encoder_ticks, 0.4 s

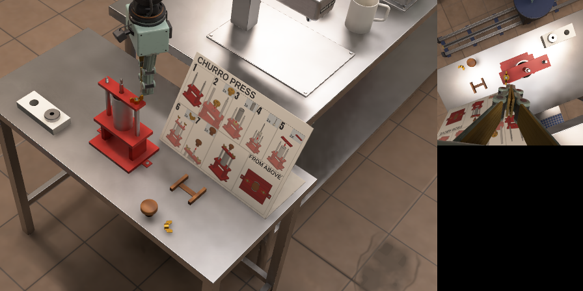R joints 42 46 78 0 57 -11, 709 -605 265, -1 1 -100, 51 86 0, 0. Torso joints 155. Camera -234 -1518 1514, 55 38 -75, 64 -77 8
2522,2567,2933,2047,2698,1922,0,155

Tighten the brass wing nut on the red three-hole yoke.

2536,2531,2987,2046,2674,1909,13,155
